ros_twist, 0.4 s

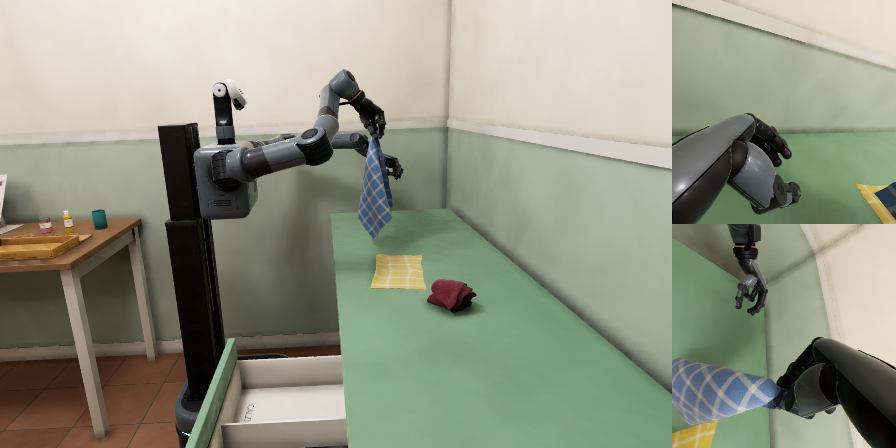R 587 -3 1217, 25 -36 -90, 73 68 -6, 0, tips 16 40 124, 24 51 125, 6 47 124, -14 43 56. L 676 230 1036, -1 -76 -65, -100 2 0, 32, tips 17 -22 123, 26 -71 125, 6 -70 124, -13 -41 66. Base. Camera 366 -1622 1338, 4 96 -26, 100 -5 -4

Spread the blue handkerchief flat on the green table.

right_twist: {linear: {x: 0.012, y: 0.011, z: 0.010}, angular: {x: -0.23, y: -0.52, z: 0.43}}
right_gripper: {position: 0.000}
right_thumb: {thumb_x: 0.000, thumb_y: 0.000, thumb_z: 0.000}
right_index: {index_x: 0.000, index_y: 0.000, index_z: 0.000}
right_middle: {middle_x: 0.000, middle_y: 0.000, middle_z: 0.000}
right_ring: {ring_x: 0.000, ring_y: 0.000, ring_z: 0.000}
left_twist: {linear: {x: 0.000, y: 0.000, z: 0.000}, angular: {x: 0.00, y: 0.00, z: 0.00}}
left_gripper: {position: 0.031}
left_thumb: {thumb_x: 0.000, thumb_y: 0.000, thumb_z: 0.000}
left_index: {index_x: 0.000, index_y: 0.000, index_z: 0.000}
left_middle: {middle_x: 0.000, middle_y: 0.000, middle_z: 0.000}
left_ring: {ring_x: 0.000, ring_y: 0.000, ring_z: 0.000}
cmd_vel: {linear: {x: 0.000, y: 0.000}, angular: {z: 0.000}}
